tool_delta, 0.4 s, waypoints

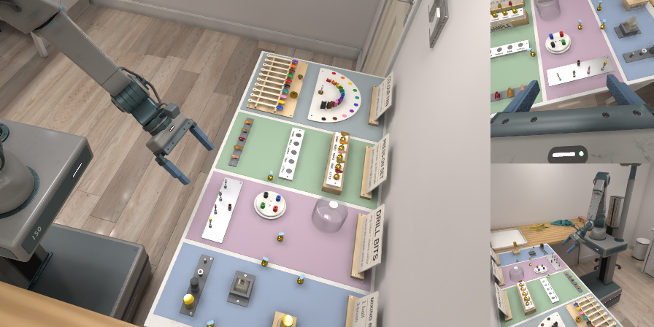R -78 754 590, 67 67 -32, -43 0 -90, 110. Base. Camera 877, 4 79 62, 100 -6 0

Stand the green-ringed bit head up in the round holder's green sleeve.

R498500518500500500460 B500500500
